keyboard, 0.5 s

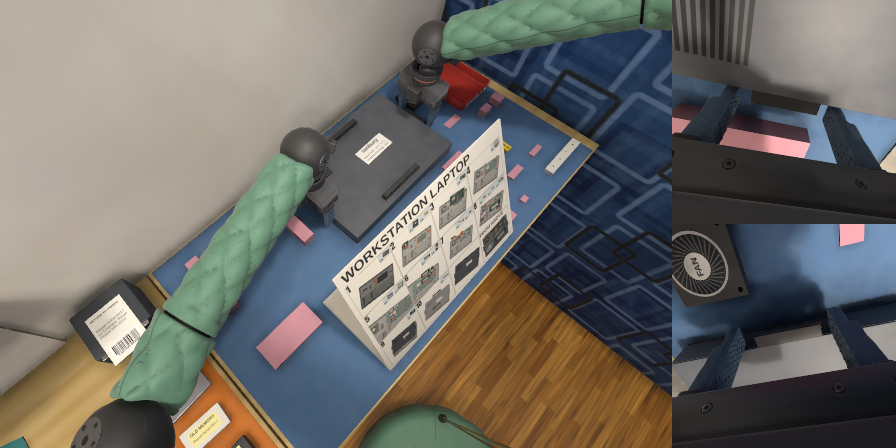R 188 753 667, 0 100 0, 72 0 -69, 80. L -68 753 397, 1 100 0, 72 -1 -69, 80. Base. Camera 793, -2 90 43, 100 2 0

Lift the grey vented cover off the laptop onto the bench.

R> d1 f1 x32 L> x33
